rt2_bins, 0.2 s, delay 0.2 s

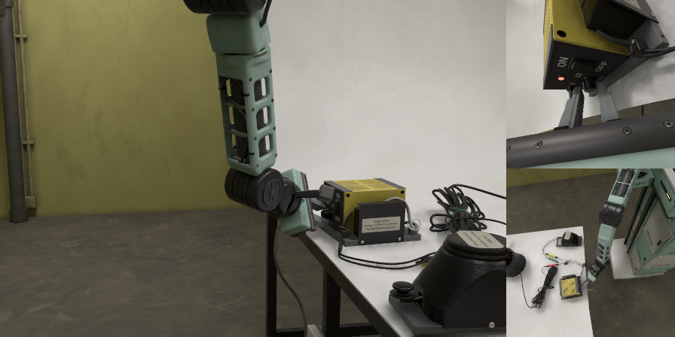R 623 458 39, 68 61 -40, 4 -58 -81, 22. Camera 310 -591 326, 17 97 -18, 99 -17 0

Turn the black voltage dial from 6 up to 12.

0 128 128 128 157 134 128 255
